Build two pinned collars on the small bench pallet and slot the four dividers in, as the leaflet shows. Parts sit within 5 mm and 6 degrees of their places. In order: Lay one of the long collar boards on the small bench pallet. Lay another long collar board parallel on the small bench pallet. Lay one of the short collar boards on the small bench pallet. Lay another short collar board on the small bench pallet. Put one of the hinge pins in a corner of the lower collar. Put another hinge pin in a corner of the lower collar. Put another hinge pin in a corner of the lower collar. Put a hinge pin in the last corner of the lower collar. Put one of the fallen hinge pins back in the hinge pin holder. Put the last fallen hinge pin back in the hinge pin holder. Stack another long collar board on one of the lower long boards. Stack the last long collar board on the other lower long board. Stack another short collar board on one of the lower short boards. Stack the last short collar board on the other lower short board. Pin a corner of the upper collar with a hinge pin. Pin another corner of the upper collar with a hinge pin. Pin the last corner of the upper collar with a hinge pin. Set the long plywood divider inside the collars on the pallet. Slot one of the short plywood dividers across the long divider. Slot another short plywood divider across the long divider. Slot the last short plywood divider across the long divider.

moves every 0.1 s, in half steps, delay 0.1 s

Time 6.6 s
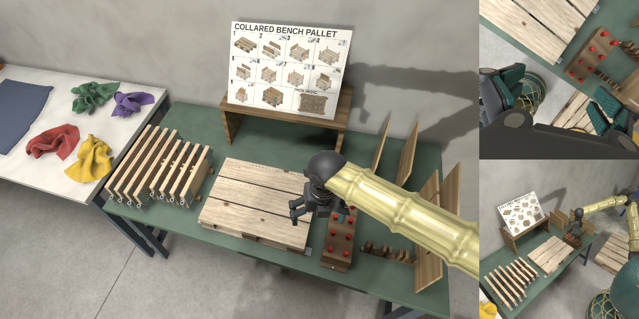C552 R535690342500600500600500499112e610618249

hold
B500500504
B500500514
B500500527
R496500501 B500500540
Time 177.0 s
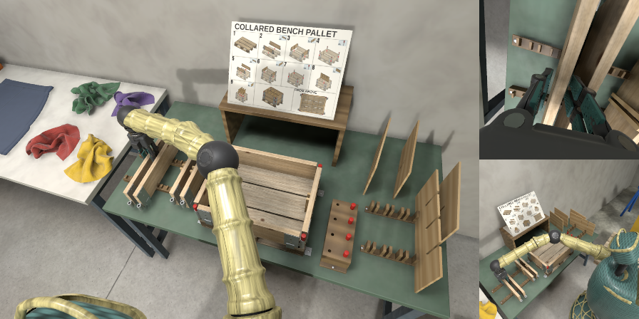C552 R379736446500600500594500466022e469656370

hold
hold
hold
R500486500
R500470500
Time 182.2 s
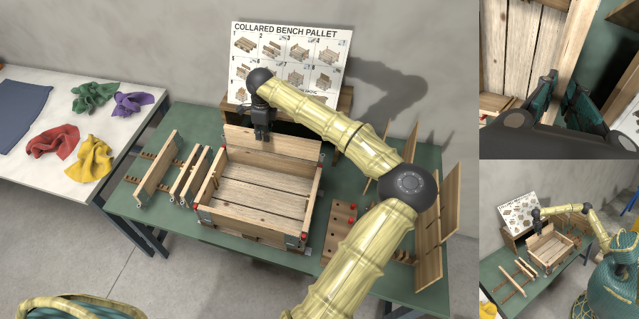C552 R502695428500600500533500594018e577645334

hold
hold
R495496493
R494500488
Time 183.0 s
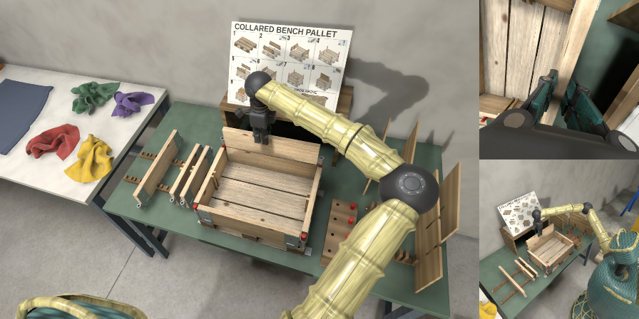C552 R501697425500600500533500594018e578646334

R498502500
R498502500500500500512
Re502508502
hold
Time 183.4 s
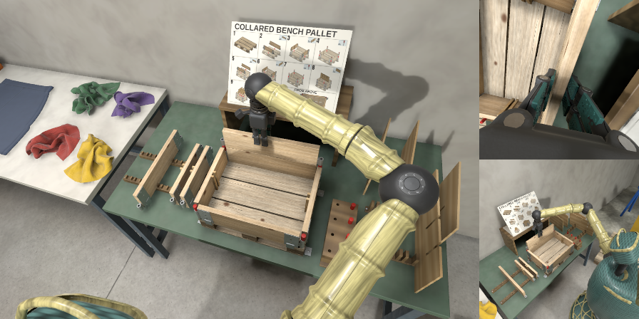C552 R500698425500600500533500594030e578646334

hold
hold
hold
R500486498
R500470500
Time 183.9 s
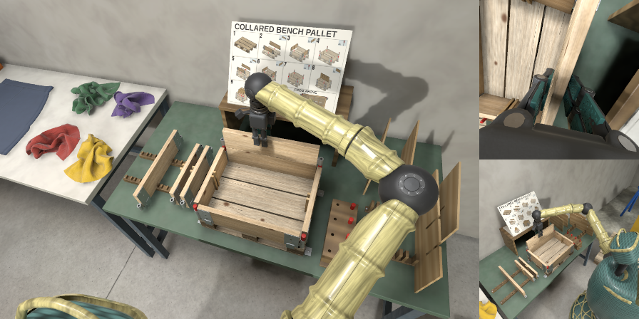C552 R501698425500600500533500594030e578646334

R494448501500498500500
R485436501500494500504e483476504
R467446501500486500500e477480511
R444472502500476500500e466486523
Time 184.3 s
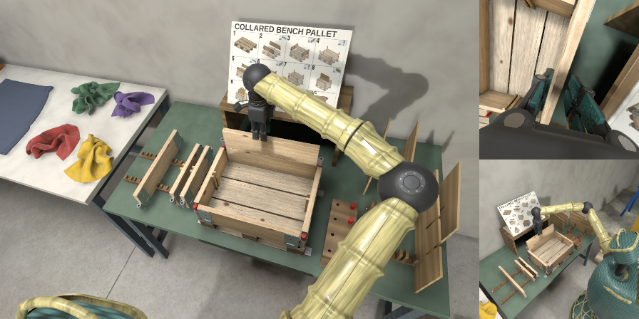C552 R499687426500600500530500595034e575642335

R419492504500464498500e453490537
R402500507500456498500e445494543
R392504506500454500500e438498550
R388504506500452500500e431500550
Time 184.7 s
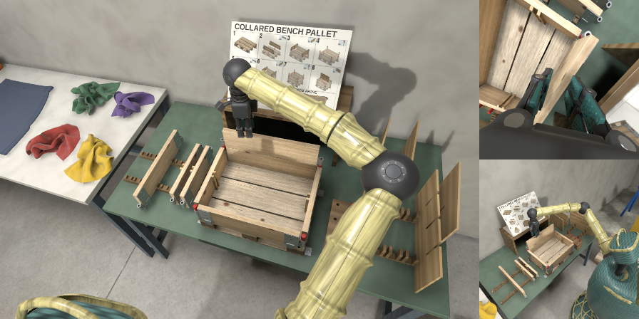C552 R481685427501600500503500600034e563640343

R386506505500450500500e427500549
R386506505500450502500e426502547
R388508506500450502500e424504545
R388514506500450500500e421508544
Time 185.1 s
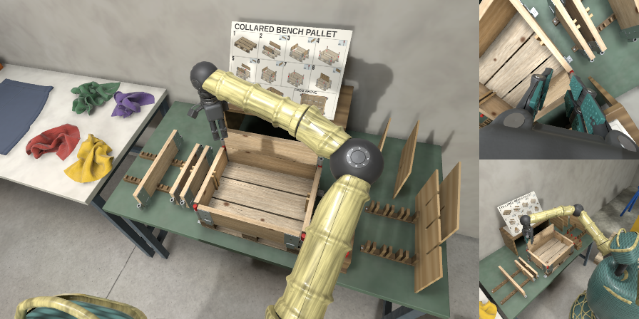C552 R457686428500600499466501594034e547641354

R390520508502452500500e421512542
R390524506502452502500e421516540
R392526506500452502500e417520539
R392528506500452500500e414522536
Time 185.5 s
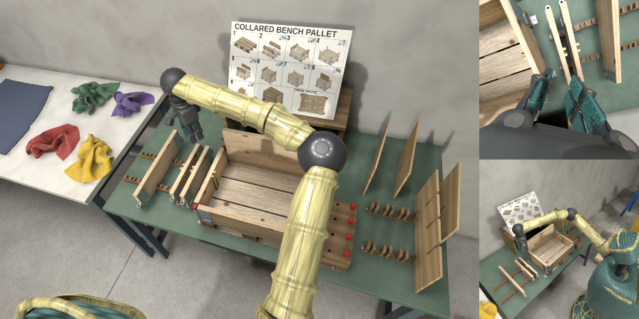C552 R433691429500600500435501576034e529644362

R390530506502454500500e413522532
R390528504502454502500e412520527
R394528505500458502500e408522525
R396526507500464500500e408520518
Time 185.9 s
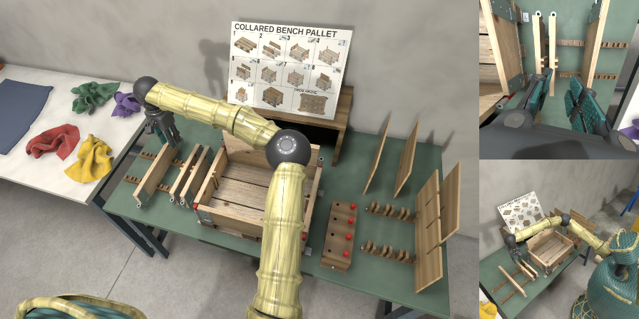C552 R409697430500600499413501549034e509648369

R405526505502476500500e412522517
R417522504502486500500e424520512
R440514503
R458510503
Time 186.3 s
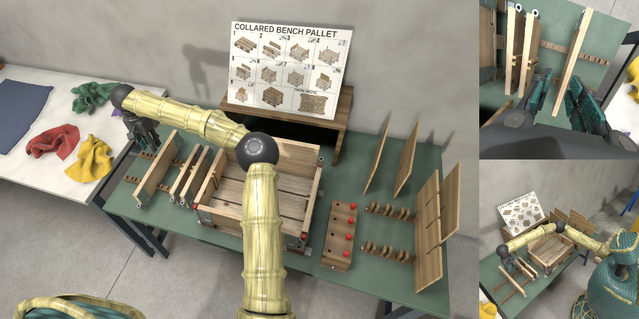C552 R389702431501600499406501534034e492652371

R477504501
R490502500
R494500499
hold
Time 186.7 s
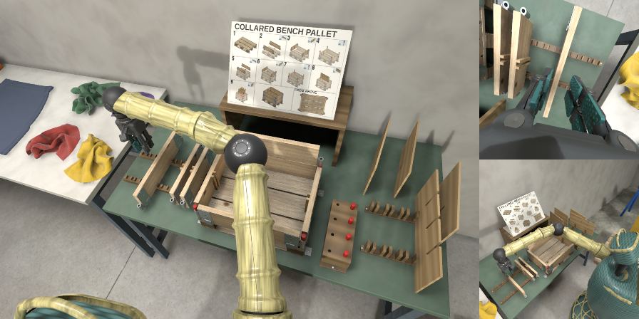C552 R386703431501600500406501534034e489652371

R500500500
hold
hold
hold
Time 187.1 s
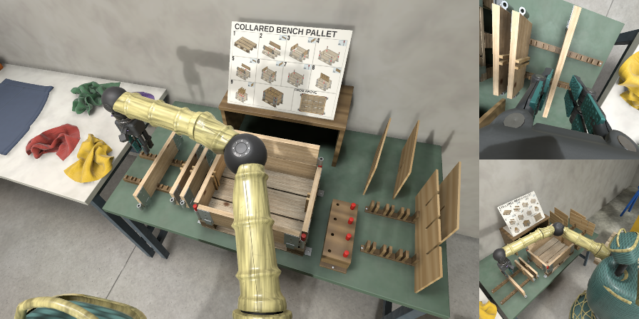C552 R385703431500600500406500534034e489652371

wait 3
R502500498
hold
R500500500
hold
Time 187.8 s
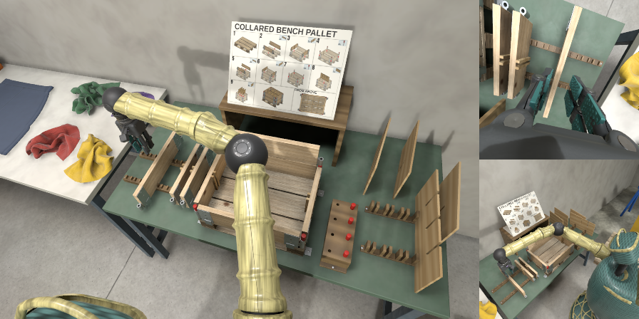C552 R386703431500600500406500534034e489652371

hold
R500512498500500500497
R500528498
R498556498e508530508
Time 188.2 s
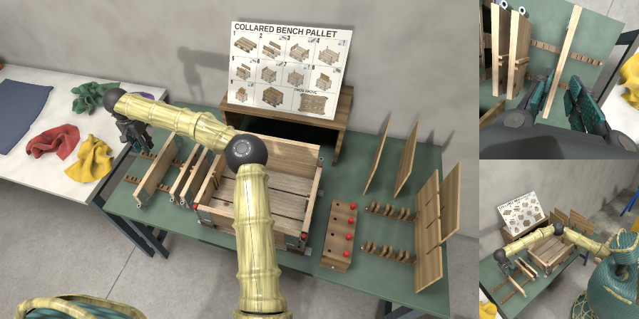C552 R386706431500600500406500534031e490653371

R498576498e510540510
R498584498e510542510
R499578496502498500500e508538510
R499568496e508534508
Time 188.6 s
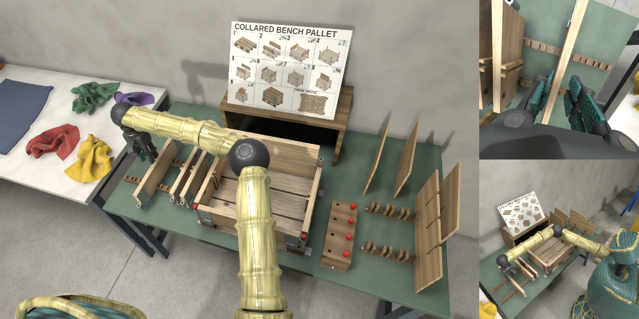C552 R385723431500600500406500534031e491662374

R498560498
R500548502
R500540498
R500524498
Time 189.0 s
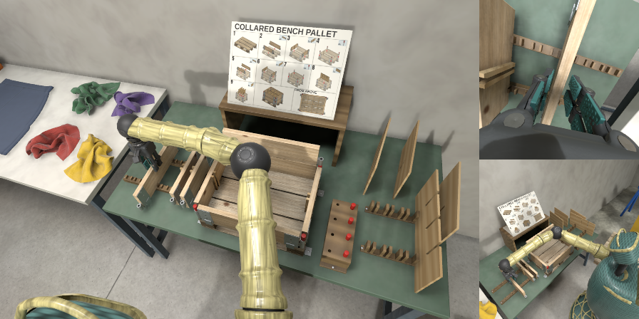C552 R385734430500600501406500533031e491667375

R500512500
R500504500
hold
R500500500500500500469
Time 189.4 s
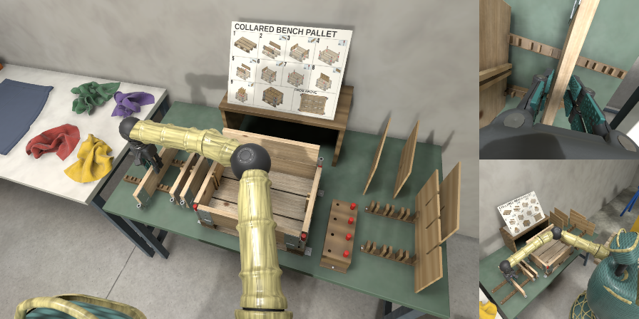C552 R385736430500600501406500533031e491667375

hold
hold
hold
hold
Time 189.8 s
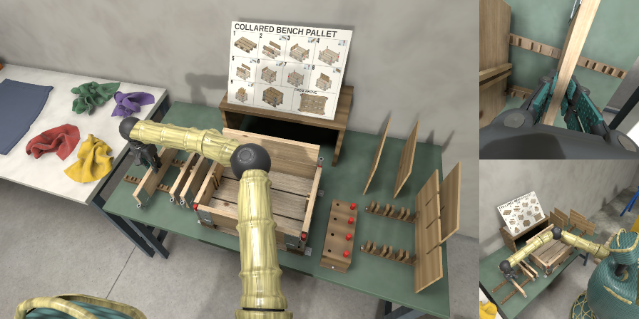C552 R385736431500600501406500533018e491667375

hold
R500486500e504500499
R500468500
R500440500
R500416498e500460492
R506404493502504500500e508456490
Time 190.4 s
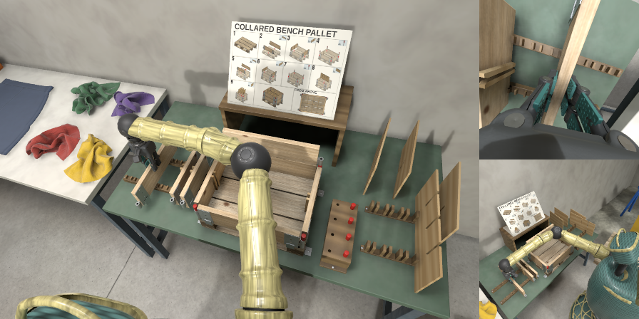C552 R385728431500600500406500533018e491663374

R515406489500510500500e515452487
R528404478500516500500e528448486
R538400468500522498500
R546398461500524498500
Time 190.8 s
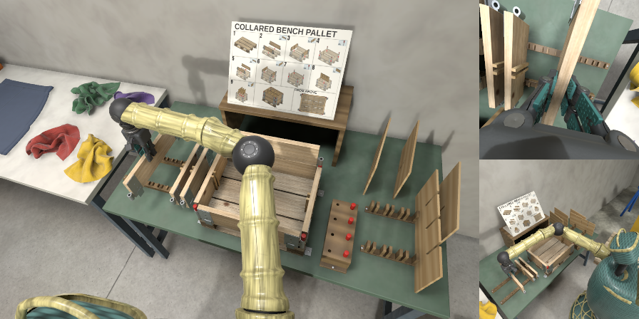C552 R389708427500600500409500542018e498652371

R546398461500524500500e551440475
R546400461500526500500e549446474
R546400461500526500500e545446471
R546400461500526498500e542444468
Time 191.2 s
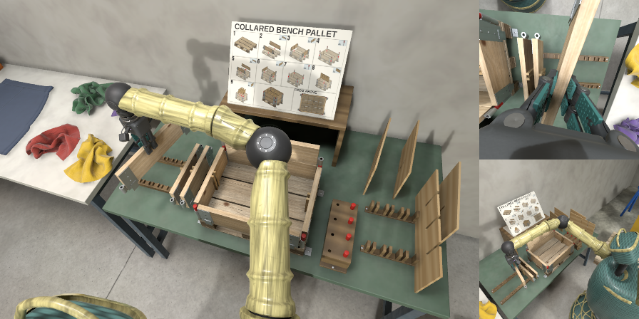C552 R399687419500600500419500559018e508639365

R543402463500524498500e540446466
R540414466500522500500
R535428471500520500500
R528452476500516498500
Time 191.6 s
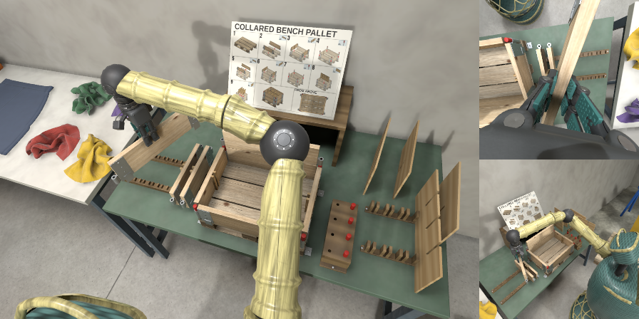C552 R408668411500600500431499572018e516629358

R525472479500514498500
R530488474500516500500e536492488
R543496465500524500500e551494483
R560502450500534500500e568490472
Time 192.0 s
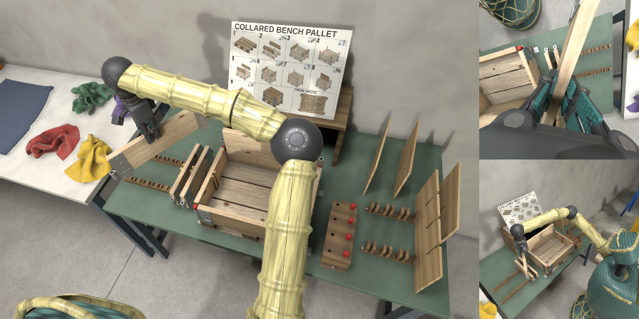C552 R416663405500600501443499582018e524626355

R571508438500540498500
R579520432500544498500
R581528430500544500500e594494454
R583534431498546500500e595502452
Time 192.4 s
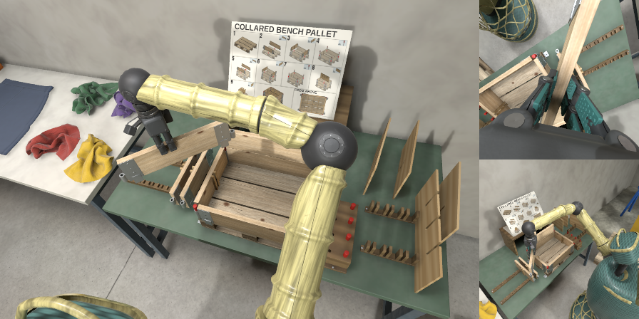C552 R430667393500600501468499595018e544623345

R583534431498546500500e590502446
R584534429498546498500e587502442
R582532428498544498500e583504441
R583534431498544498500e581508438
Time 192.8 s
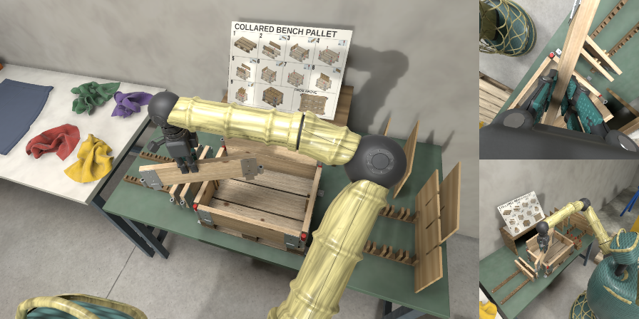C552 R448675378500600501503499600018e563624333

R583534433500542500500
R581534432500534500500
R579536432498524498500e578528437
R566544443
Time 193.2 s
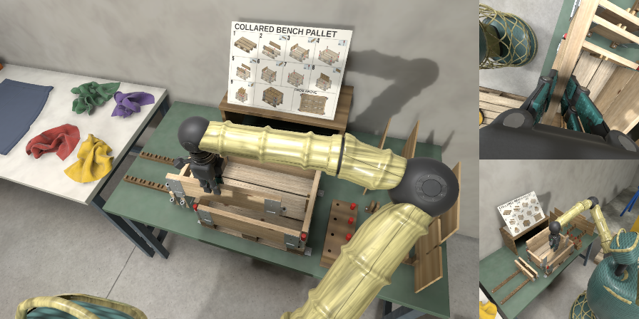C552 R466683363499600501531499595018e581629319

R548548460498502498500
R526544477
R511534488500500498500
R501520496
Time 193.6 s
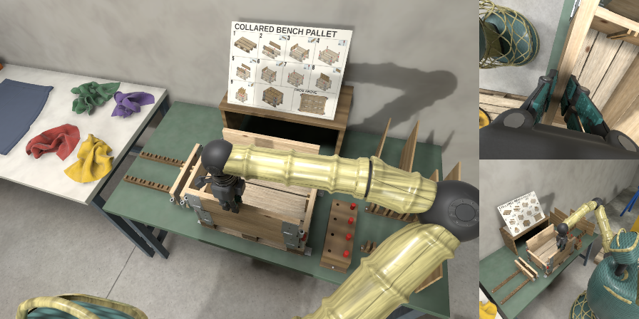C552 R475693356500600501533499594018e588634314

R500510500
hold
hold
hold
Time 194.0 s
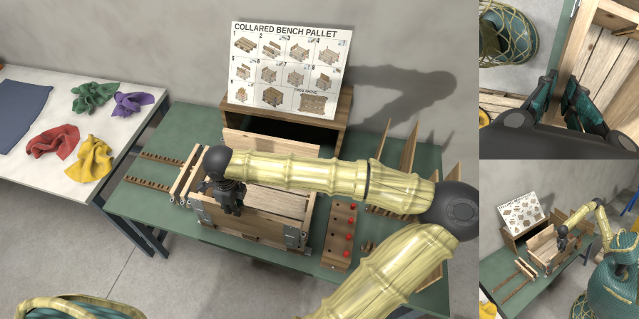C552 R476695356502600501533499594018e588634315

R500498500500500500500
R500496500498500498500
R500494500499500496500
R500492500497500493500
R502492500
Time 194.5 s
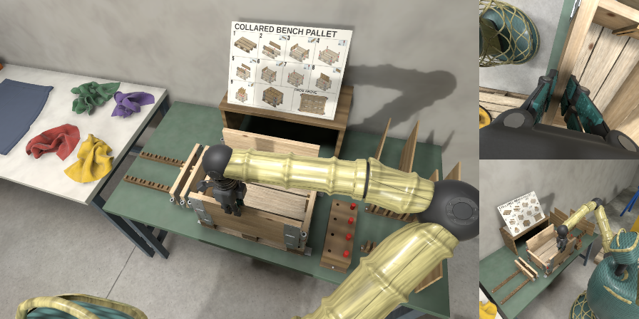C552 R476695356503600500533499594018e586633315

R502494500499500496500
R500494500498500498500e497502505
R498496500
hold
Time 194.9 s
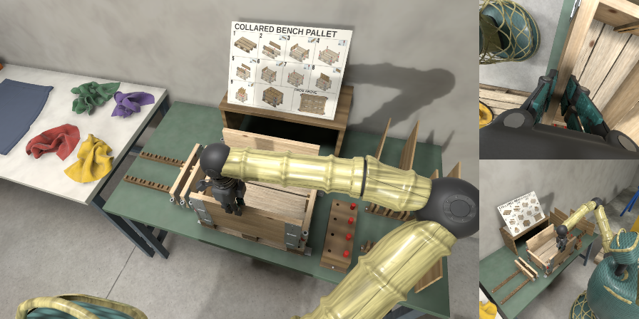C552 R476694356506600499533499594018e586633316

hold
hold
hold
R503498507498498498500
R506500512499498496500
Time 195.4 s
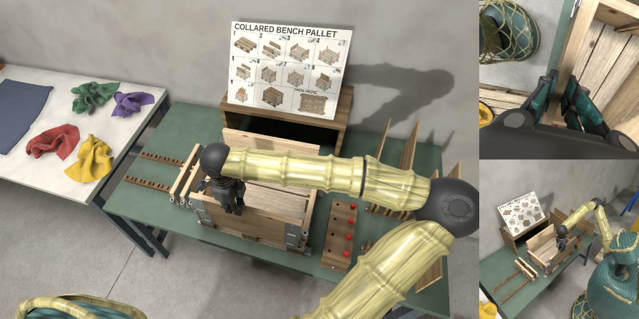C552 R476694356506600499533499594018e586633316

R503504513
R502506509
R501508504
R500508502
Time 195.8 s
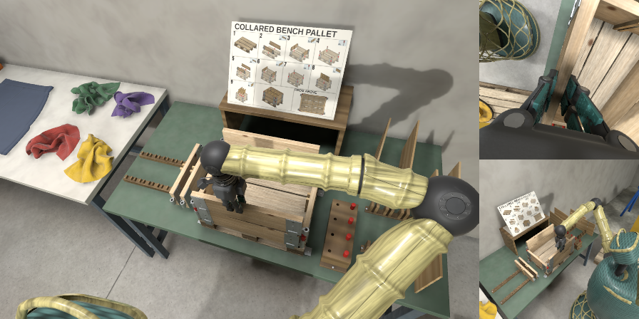C552 R477696359507600498533499595018e586634317

hold
R500504498500500498512
hold
hold
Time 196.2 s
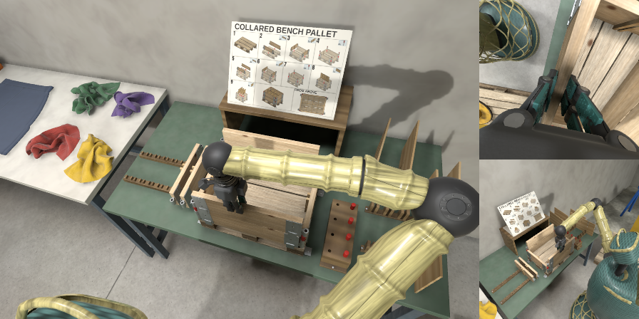C552 R477697359506600499533499595030e586634317

hold
hold
hold
R498486500
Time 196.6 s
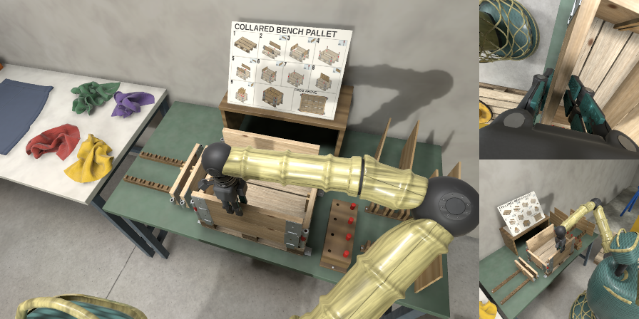C552 R477697359507600499533499595030e586634317

R498470502
R495448503500498500500e495486495
R492436508500494500504e490482498
R479450520498484502500e481484512
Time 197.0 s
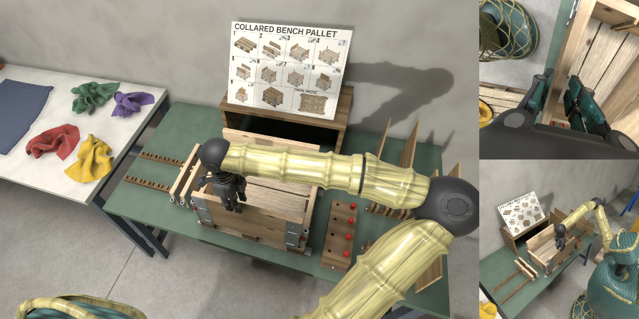C552 R477689359507600499531499595030e584631316

R464472531498472502500e471490530
R448494548497458503500e458500552
R435504561499446506500e449506564
R425510571499436506500e438512574
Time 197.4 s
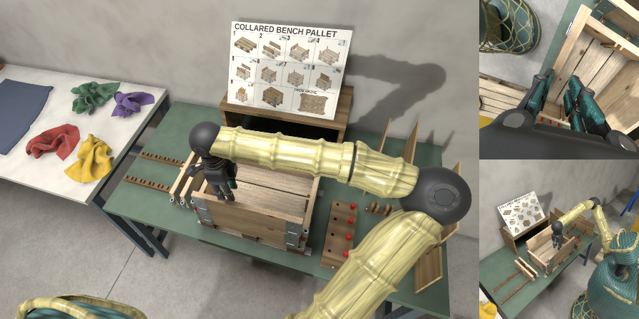C552 R468684367505600498507501600034e576630326

R419512576501432506500e433518577
R415514577501432506500e430524576
R417520576501432506500e428530574
R420534572501432504500e429536570
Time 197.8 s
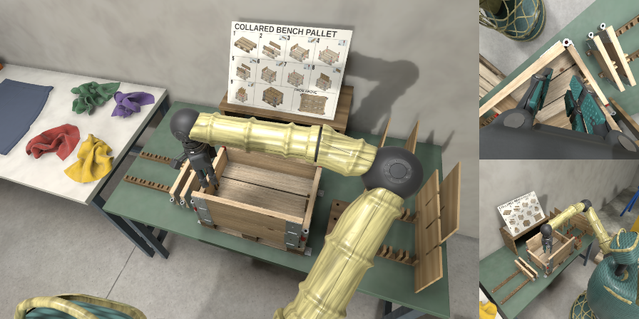C552 R451686383502600499459502591034e560635342

R425550571502436502500e432540567
R427558568502440502500e433544563
R430562566502442502500e432546558
R433562563502446500500e433546553
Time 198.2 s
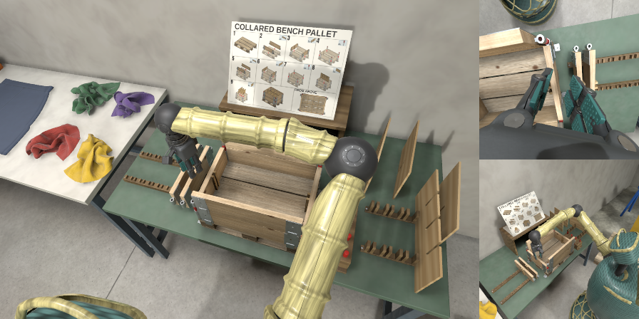C552 R435697398501600499422501563034e545644356

R437558560502454500500e435542545
R443550553502468502500e440536538
R450546548502480502500e448530529
R463534537502490500500e458520521
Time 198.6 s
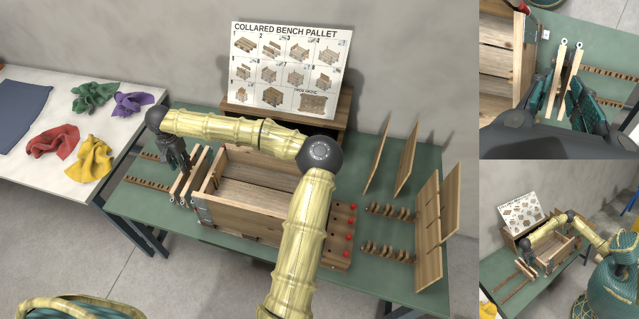C552 R422708410500600499407501537034e531651365

R474524525e473512512
R485512513e486508507
R493506505
R497502503
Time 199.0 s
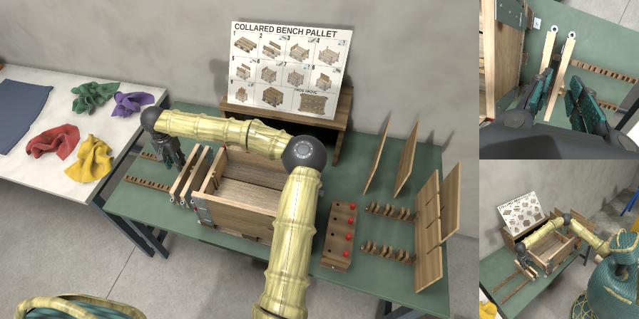C552 R417713415501600499406501534034e527654367

hold
hold
hold
R500514500502500500497
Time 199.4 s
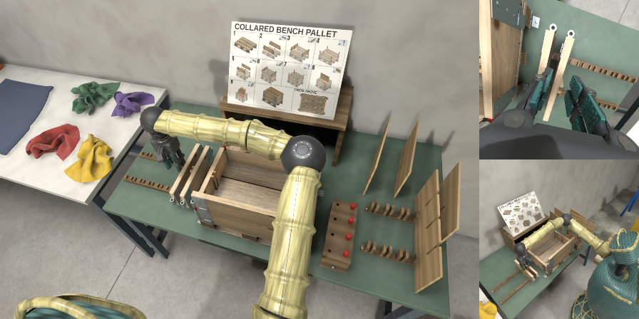C552 R417713415500600500406501534034e527654367

R498528500
R498550498
R497564497502498500500e502532509
R497568497e502540511
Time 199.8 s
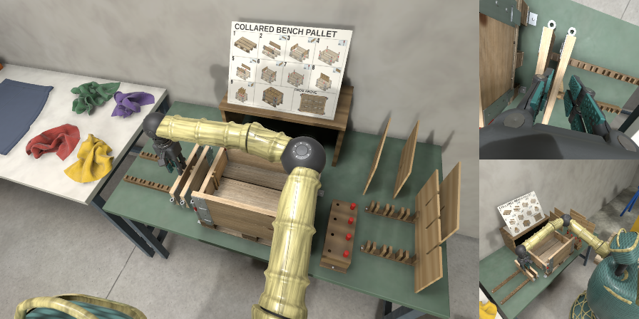C552 R416723415500600501406500534031e527658368

R498560500
R498548500
R498538500
R500528500
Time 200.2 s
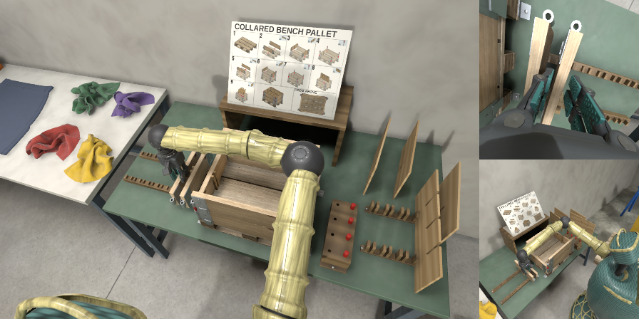C552 R416734415500600501406500534031e527663369

R500514498
R500504498
hold
R500500500500500500469
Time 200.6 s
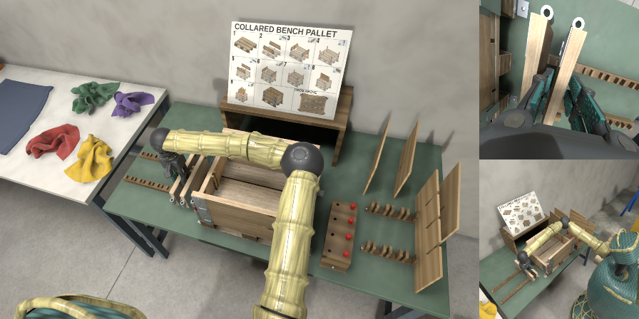C552 R416736415500600501406500534031e527664369

hold
hold
hold
hold
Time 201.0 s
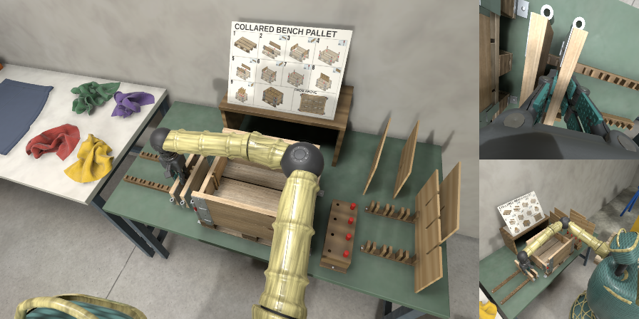C552 R416736415500600501406500534018e527664369

hold
R500486500e500500500
R500468500e500492498
R500442500e499474494
R498420500e498462491
R498408500e498458489
